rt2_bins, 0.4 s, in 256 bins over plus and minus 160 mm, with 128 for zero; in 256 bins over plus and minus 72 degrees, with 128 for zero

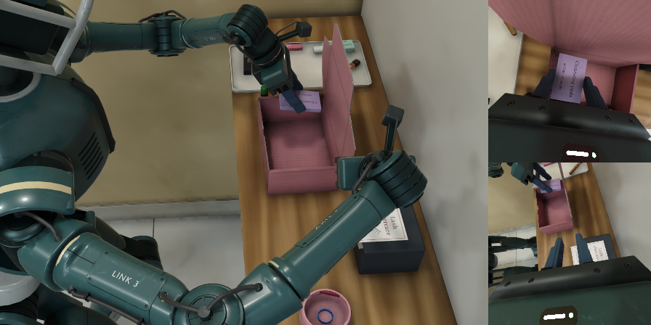R 561 -172 222, 10 71 -70, 99 -14 0, 24. L 542 128 110, 50 -10 -86, -18 -98 1, 54. Base. Camera 239 -797 1007, 13 65 -75, 98 -20 0

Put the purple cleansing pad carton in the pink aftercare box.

0 128 128 128 128 128 128 199 128 116 128 129 129 133 135 128 128 128
